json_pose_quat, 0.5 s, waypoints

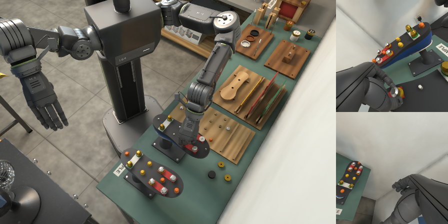R 433 -368 476, 0 0 -100, 100 0 0, 81, tips 13 -10 103, 18 89 104, 3 90 105, -11 90 102, -24 88 86. L 574 -35 199, 0 2 -100, -60 80 2, 10, tips 14 -23 104, 13 -54 106, 6 -38 53, -8 -34 48, -18 -34 44. Base. Camera 891 -315 1015, -47 30 -83, 52 85 2
{"right": {"position": [0.433, -0.368, 0.476], "rotation": [0.001, -0.707, -0.707, 0.000], "gripper": 0.081, "thumb": [0.013, -0.010, 0.103], "index": [0.018, 0.089, 0.104], "middle": [0.003, 0.090, 0.105], "ring": [-0.011, 0.090, 0.102], "little": [-0.024, 0.088, 0.086]}, "left": {"position": [0.574, -0.035, 0.199], "rotation": [0.002, -0.316, 0.949, 0.011], "gripper": 0.010, "thumb": [0.014, -0.023, 0.104], "index": [0.013, -0.054, 0.106], "middle": [0.006, -0.038, 0.053], "ring": [-0.008, -0.034, 0.048], "little": [-0.018, -0.034, 0.044]}, "base": [0.000, 0.000, 0.000]}

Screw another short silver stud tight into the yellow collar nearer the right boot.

{"right": {"position": [0.434, -0.368, 0.476], "rotation": [0.002, -0.707, -0.707, 0.000]}, "left": {"position": [0.574, -0.036, 0.200], "rotation": [0.000, -0.797, 0.604, 0.003], "gripper": 0.013, "thumb": [0.014, -0.021, 0.104], "index": [0.013, -0.056, 0.106], "middle": [0.005, -0.037, 0.060], "ring": [-0.009, -0.034, 0.054], "little": [-0.018, -0.032, 0.048]}}
